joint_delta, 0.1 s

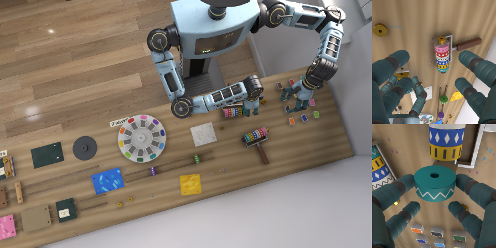R joints 67 1 -78 99 -129 97 98, 401 115 94, 28 12 -95, -95 16 -26, 41, tips 19 -27 131, 19 30 132, -19 26 131, -19 -25 131. L joints 41 74 -24 126 -93 86 42, 443 260 201, 33 -26 -91, 94 1 35, 54, tips 19 35 131, 19 -35 131, -19 -35 131, -19 35 131. Torso joints 672. Base. Camera 515 -253 1164, -12 4 -99, 27 96 0

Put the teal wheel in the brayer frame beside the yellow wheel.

R497494495496495494503485t500502499i500497500m500500500r500500500 L500500500500500500500501t500501500i500500500m500500500r500501500 B500500500
